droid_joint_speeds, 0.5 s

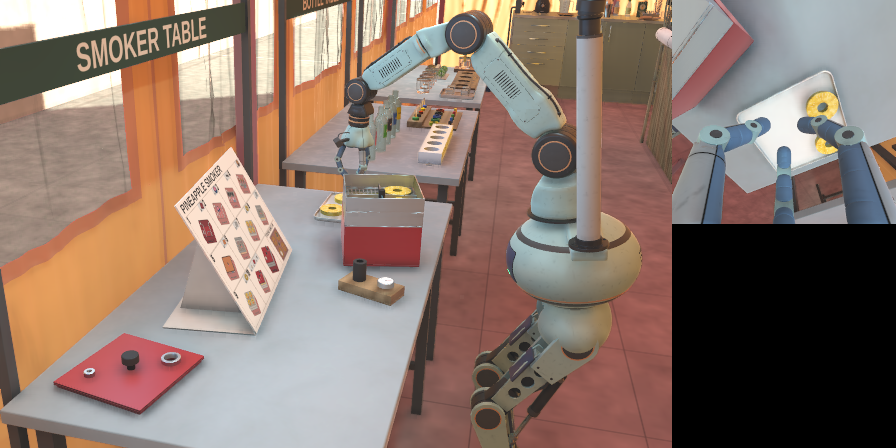R joints 15 30 90 1 50 42, 525 -144 157, 5 -3 -100, 54 -84 5, 37, tips 0 -26 146, 23 13 147, -23 13 147. Torso joints 270. Base. Camera 149 1821 785, 20 -91 -37, -97 -22 2

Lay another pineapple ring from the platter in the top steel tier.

[0.14, 0.55, -0.53, 0.06, 0.08, 0.10, 0.74, 0.000, 0.000, 0.000, 0.000, 0.000, 0.000, 0.000, 0.000, 0.000, 0.000, 0.000, 0.000, 0.000]
